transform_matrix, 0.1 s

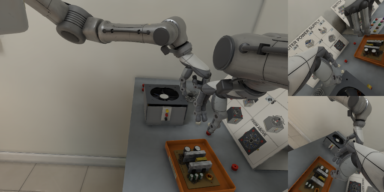R 402 -350 153, 0 0 -100, 62 79 0, 28, tips 15 28 134, 26 73 135, 7 73 135, -11 44 71. L 554 -241 128, -1 0 -100, -31 95 0, 19, tips 14 -24 134, 17 -72 136, 7 -47 80, -11 -43 71. Base. Camera -1 -447 438, 69 52 -50, 63 -77 7
right matrix: -0.786 0.618 -0.001 0.402 0.618 0.786 0.003 -0.350 0.003 0.001 -1.000 0.153; gripper: 0.028; thumb: 0.015 0.028 0.134; index: 0.026 0.073 0.135; middle: 0.007 0.073 0.135; ring: -0.011 0.044 0.071
left matrix: -0.951 -0.309 -0.005 0.554 -0.309 0.951 0.002 -0.241 0.004 0.003 -1.000 0.128; gripper: 0.019; thumb: 0.014 -0.024 0.134; index: 0.017 -0.072 0.136; middle: 0.007 -0.047 0.080; ring: -0.011 -0.043 0.071
base: 0.000 0.000 0.000

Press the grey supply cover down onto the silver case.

right matrix: -0.786 0.618 -0.001 0.402 0.618 0.786 0.002 -0.349 0.002 0.001 -1.000 0.153; index: 0.026 0.074 0.135; middle: 0.007 0.072 0.135
left matrix: -0.950 -0.312 0.002 0.556 -0.312 0.950 -0.004 -0.249 0.000 -0.005 -1.000 0.120; gripper: 0.013; thumb: 0.015 -0.028 0.134; index: 0.017 -0.066 0.136; ring: -0.011 -0.043 0.072
